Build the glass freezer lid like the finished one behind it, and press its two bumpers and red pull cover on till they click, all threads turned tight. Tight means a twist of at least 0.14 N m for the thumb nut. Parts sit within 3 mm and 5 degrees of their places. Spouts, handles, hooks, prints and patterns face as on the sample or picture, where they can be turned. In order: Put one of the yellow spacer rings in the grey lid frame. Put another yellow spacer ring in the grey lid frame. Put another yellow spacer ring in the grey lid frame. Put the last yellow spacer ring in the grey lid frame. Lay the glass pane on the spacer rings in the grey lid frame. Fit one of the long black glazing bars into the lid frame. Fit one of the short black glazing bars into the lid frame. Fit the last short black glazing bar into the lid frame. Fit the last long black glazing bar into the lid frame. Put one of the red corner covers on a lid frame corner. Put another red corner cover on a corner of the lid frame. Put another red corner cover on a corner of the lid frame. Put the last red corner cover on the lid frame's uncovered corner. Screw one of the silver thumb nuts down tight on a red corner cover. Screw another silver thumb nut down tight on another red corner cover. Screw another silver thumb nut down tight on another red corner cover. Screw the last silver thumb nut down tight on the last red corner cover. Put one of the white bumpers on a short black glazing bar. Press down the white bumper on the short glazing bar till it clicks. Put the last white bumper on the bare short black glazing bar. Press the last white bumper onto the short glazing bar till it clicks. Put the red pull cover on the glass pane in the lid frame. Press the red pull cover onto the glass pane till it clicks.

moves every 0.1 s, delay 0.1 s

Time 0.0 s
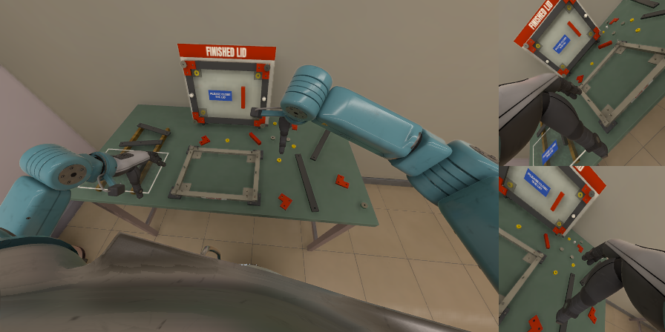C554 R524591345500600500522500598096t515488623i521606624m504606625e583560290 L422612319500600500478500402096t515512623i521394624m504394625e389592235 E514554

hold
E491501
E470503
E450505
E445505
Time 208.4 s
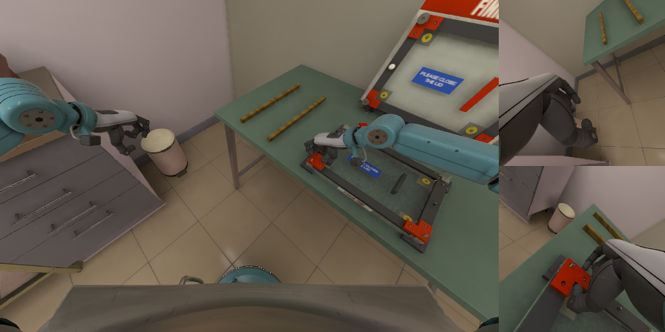C555 R558623345498600500430499572021t516522607i518571608m506545562e621558274 L418594333500600500471500404022t517478606i517427608m506456574e369554251 E500555

R500492500t500501500m500498507
R501480500t500501500m500498508
R507469501t500497500i499503500m500500506
R517462503500498500500m500500504
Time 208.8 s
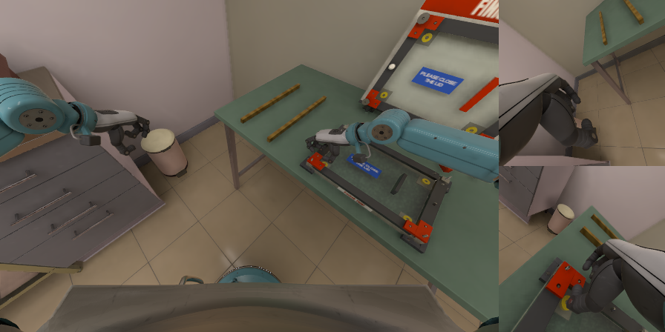C555 R559615345498600500430499572021t516522607i517572608m506543571e622555274 L418594333500600500471500404022t517478606i517427608m506456574e369554251 E500555

R530468506500497500500m500500503
R542481509500497499500
R549493510500497499500
R551498510500497500500
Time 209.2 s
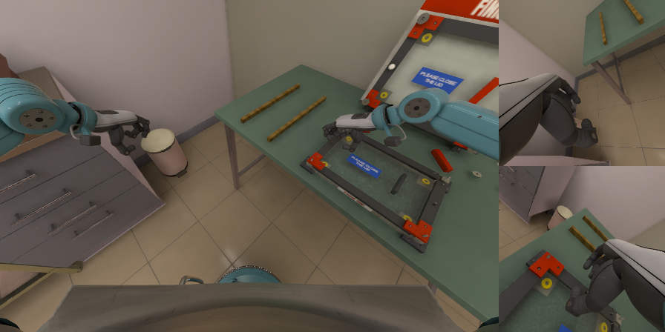C555 R575606349498600500427499568024t516519607i516574608m506543574e625552270 L418594333500600500471500404022t517478606i517427608m506456574e369554251 E500555

R552500508500498500500
R552500504500498499500
R552501498500497499500e504495493
R551501491500497499500
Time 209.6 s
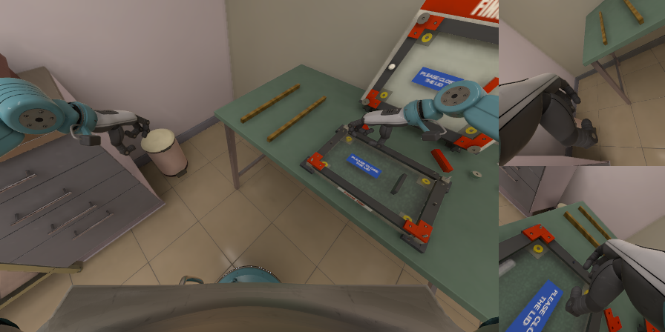C555 R594606351498600500425499566024t516519607i516574608m506543574e626552268 L418594333500600500471500404022t517478606i517427608m506456574e369554251 E500555

R550500485500497499500
R547500479500497499500
R546500474500497499500
R544500471500497499500
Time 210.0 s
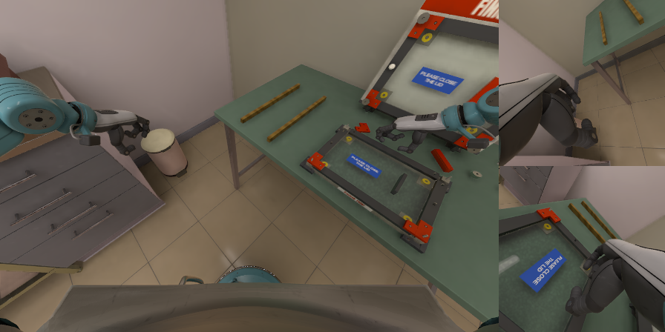C555 R618606343499600500422499562024t516519607i516574608m506543574e630549261 L418593333500600500471500404022t517478606i517427608m506456574e369554251 E500555

R542500470500497500500
R541500470500497500500
R538500472
R533501475499499499500
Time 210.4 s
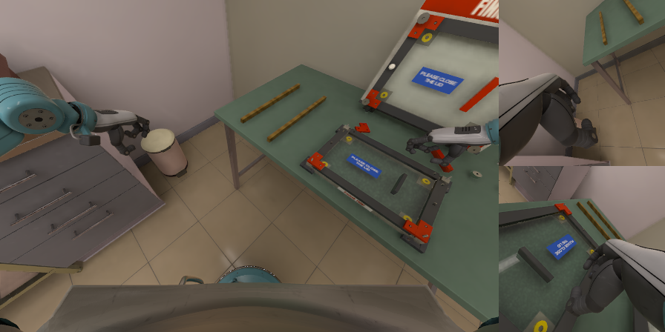C555 R635606331499600501420499559024t516519607i516574608m506543574e632547254 L418593333500600500471500404022t517478606i517427608m506456574e369554251 E500555

R527500481
R520500486
R513500491
hold
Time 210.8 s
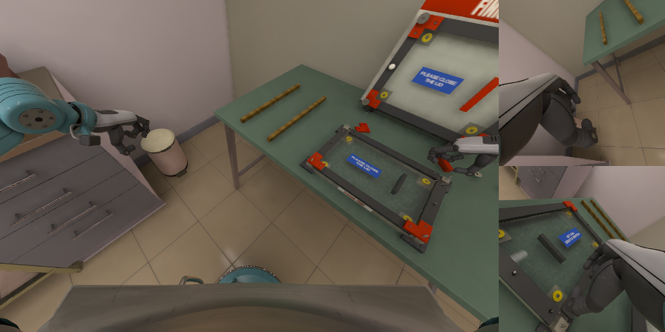C555 R644606325500600500419500559024t516519607i516574608m506543574e633547252 L418593333500600500471500404022t517478606i517427608m506456574e369554251 E500555

R501500499
hold
hold
B501499500
B504495497
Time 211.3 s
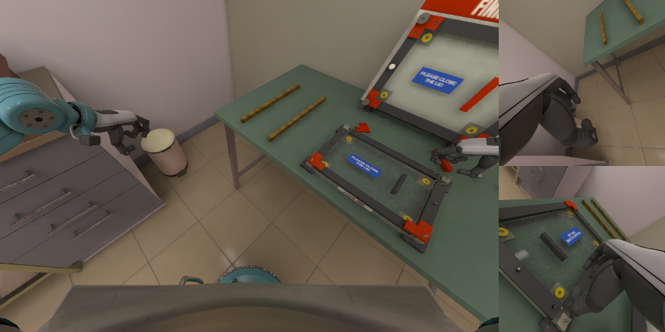C555 R645606324500600500419500559024t516519607i516574608m506543574e633547252 L418593333500600500471500404022t517478606i517427608m506456574e369554251 E500555

B511488492
B519480487
B526472482
B532465478
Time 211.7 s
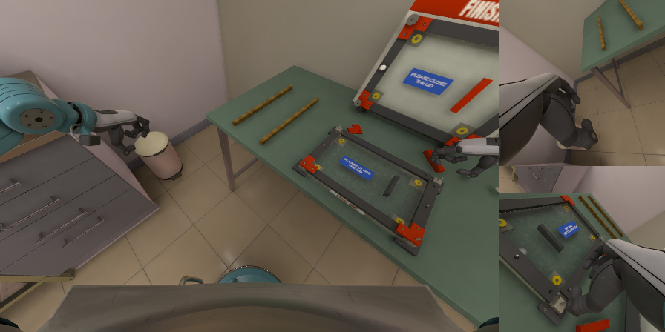C555 R645606324500600500419500559024t516519607i516574608m506543574e633547252 L418594333500600500471500404022t517478606i517427608m506456574e369554251 E500555

B536460475
B540456472
B542453470
B544451469
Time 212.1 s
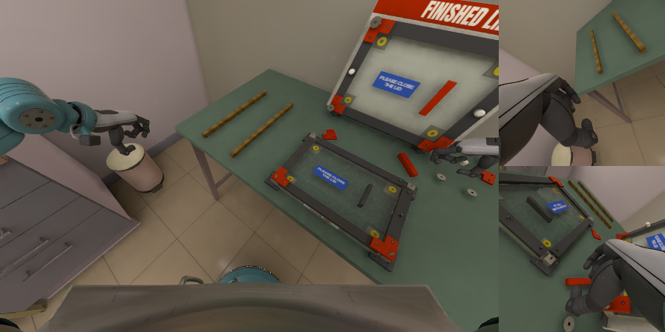C555 R645606324500600500419500559024t516519607i516574608m506543574e633547252 L418593333500600500471500404022t517478606i517427608m506456574e369554251 E500555

B543451469
B542453470
B539456472
B536460474
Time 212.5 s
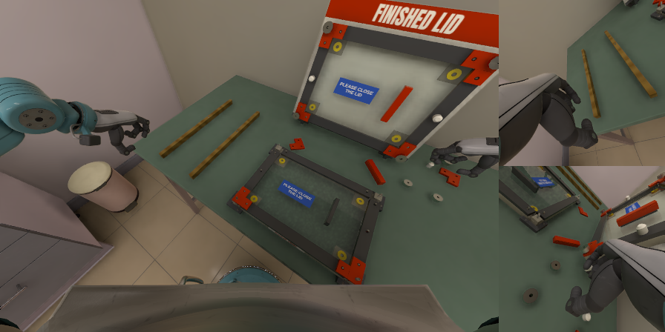C555 R645606324500600500419500559024t516519607i516574608m506543574e633547252 L418593333500600500471500404022t517478606i517427608m506456574e368554251 E500555

B531466478
B526473482
B519480487
B512487492
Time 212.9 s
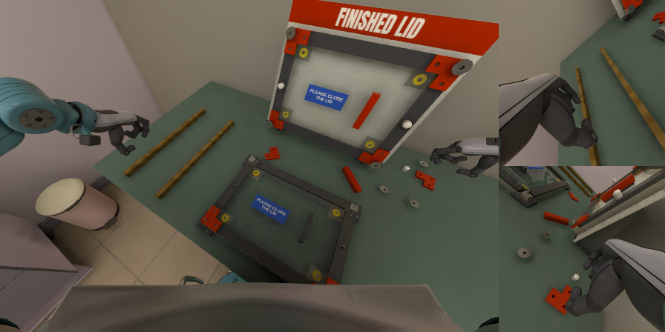C555 R645606324500600500419500559024t516519607i516574608m506543574e633547252 L418593333500600500471500404022t517478606i517427608m506456574e368554250 E500555

hold
hold
hold
hold
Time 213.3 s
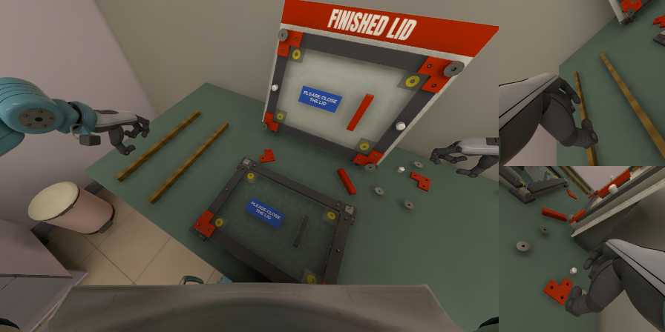C555 R645606325500600500419500559024t516519607i516574608m506543574e633547253 L418593333500600500471500404022t517478606i517427608m506456574e369554251 E500555

hold
hold
hold
R500510495
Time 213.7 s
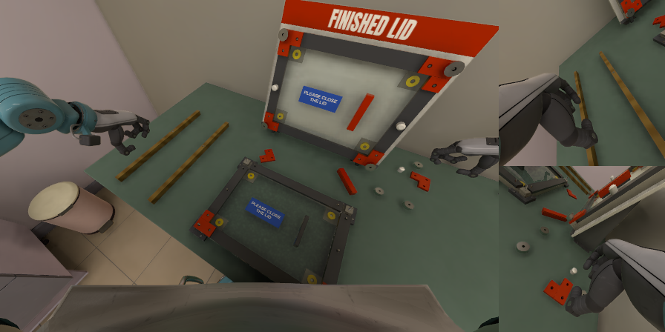C555 R645606324500600500419500559024t516519607i516574608m506543574e633547252 L418593333500600500471500404022t517478606i517427608m506456574e369554251 E500555

R500521491
R500529491
R500530495500501500500
R500527498
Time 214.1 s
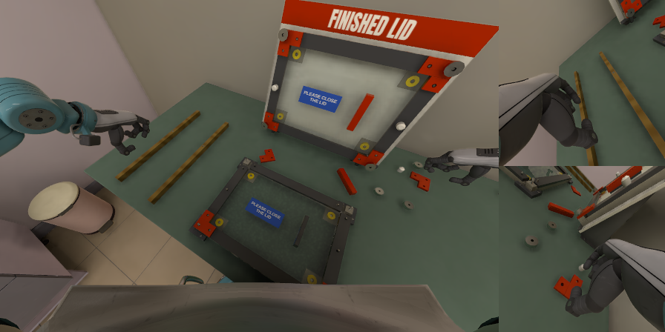C555 R645616321500600500420500560024t516519607i516574608m506543574e633549251 L418593333500600500471500404022t517478606i517427608m506456574e369554251 E500555

R500520499
R500511500
hold
hold
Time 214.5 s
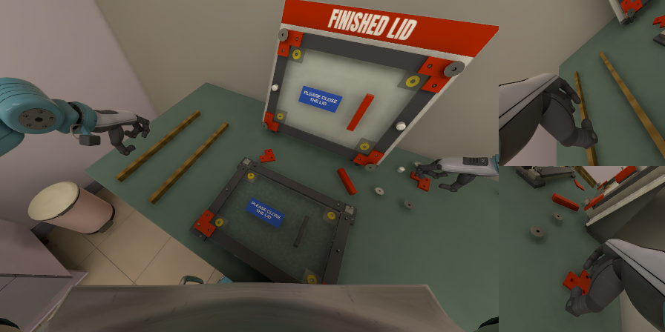C555 R645622321500600500420500560024t516519607i516574608m506543574e632551253 L418593333500600500471500404022t517478606i517427608m506456574e369554251 E500555

hold
R501504500
R501510501
R501513501
R500514501
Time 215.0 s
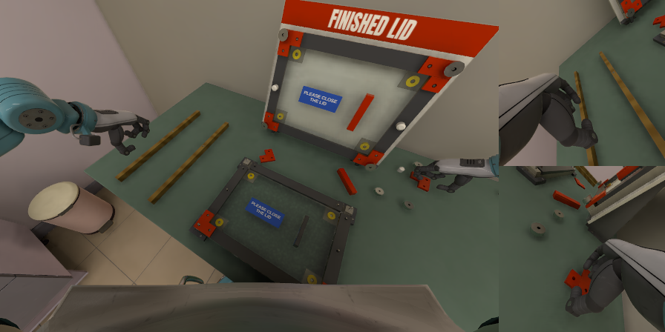C555 R645625321500600500420500560024t516519607i516574608m506543574e632553254 L418593333500600500471500404022t517478606i517427608m506456574e369554251 E500555

R500511500
R500507500
R500503500
hold
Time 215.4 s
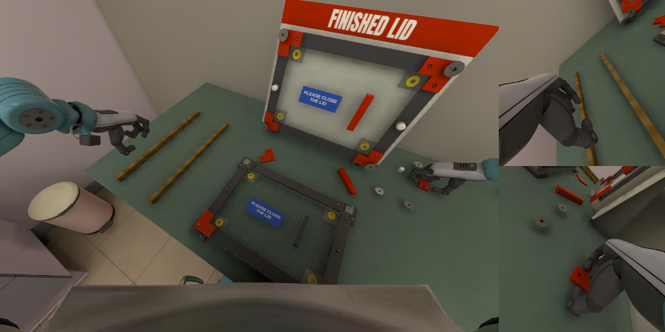C555 R645629322500600500420500560024t516519607i516574608m506543574e631555255 L418593333500600500471500404022t517478606i517427608m506456574e369554251 E500555

R500500500
R500501500t501505500i501494500
hold
R500501500i501494500
Ri501495500
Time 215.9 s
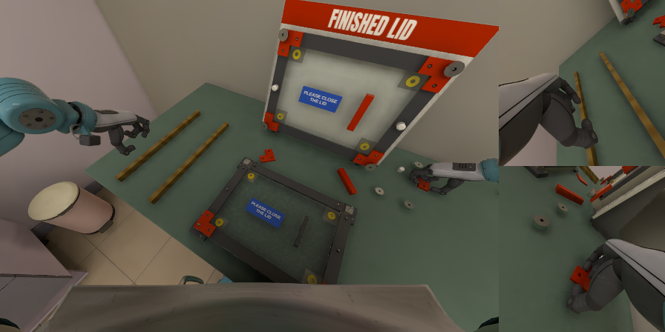C555 R645629322500600500420500560017t517524607i517568608m506543574e631555255 L418593333500600500471500404022t517478606i517427608m506456574e369554251 E500555

Rt500502500i501495500
Rt499498500i500499500
Rt500501498i500497498m500500499
Rt500505498i500495497m500500497
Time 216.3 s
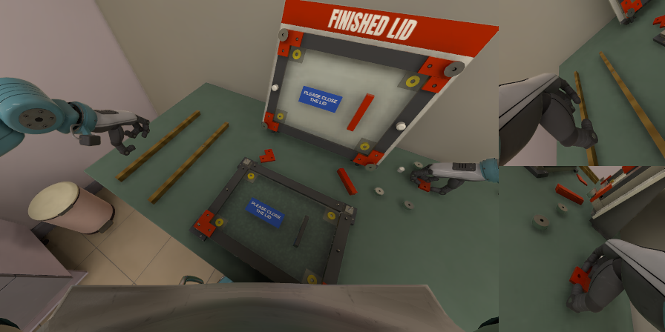C555 R645629322500600500420500560016t517523606i518566608m506543574e631555255 L418593333500600500471500404022t517478606i517427608m506456574e369554251 E500555

Rt501508497i501493496
Ri501493497m500500497
Rt500508498i501491497m500500497
Ri502490497m500500497
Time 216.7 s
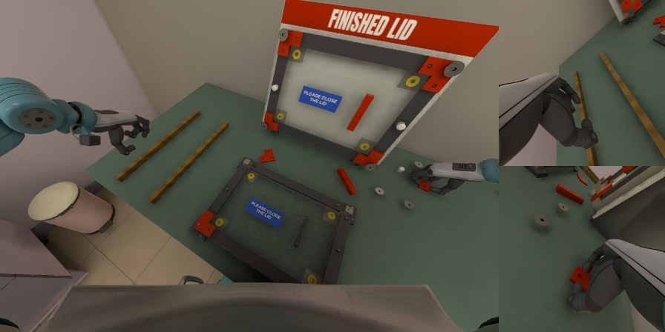C555 R645629322500600500420500560014t518526606i517566608m506543570e631555255 L418593333500600500471500404022t517478606i517427608m506456574e369554251 E500555

Rm500500497
Ri502490496m500500497
hold
Rm500500497
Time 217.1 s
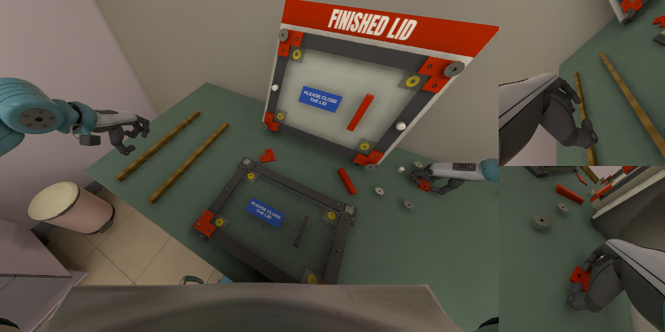C555 R645629322500600500420500560014t518526607i518566608m506543566e631555255 L418593333500600500471500404022t517478606i517427608m506456574e369554251 E500555

hold
hold
Rm500501498
Re499505498
hold
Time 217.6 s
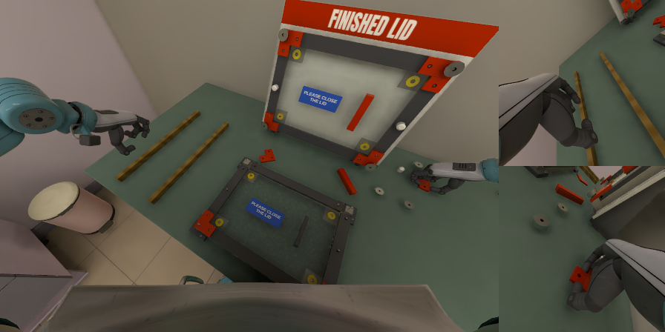C555 R645629322500600500420500560014t518526607i518566608m506544563e631556255 L418593333500600500471500404022t517478606i517427608m506456574e369554251 E500555

Re498510497
Re498512497
R500501500e497512497
Re497511498
